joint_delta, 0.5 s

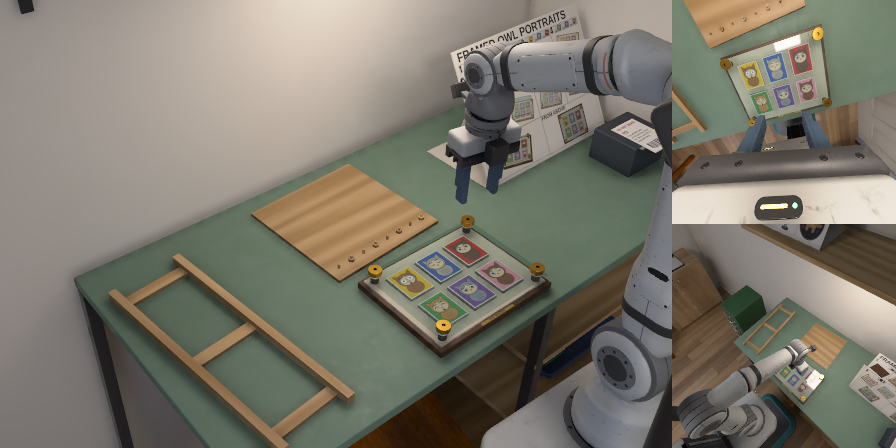R joints 2 -3 119 0 65 6, 424 -16 232, 0 0 -100, -15 -99 0, 50. Torso joints 508. Base. Camera -319 810 1032, 63 -46 -63, -58 -81 0

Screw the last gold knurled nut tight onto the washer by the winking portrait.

R491501484505514395500 B500500500
